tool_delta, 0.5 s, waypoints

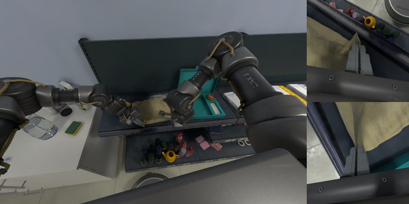R 119 556 346, -5 90 43, -6 -44 90, 2. L -79 555 315, 52 85 -1, -81 49 -33, 2. Base. Head -13 49. Camera 577, 0 75 66, 100 0 0

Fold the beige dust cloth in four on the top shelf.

R499503485500499500522 L499502473499498498530 B500500500
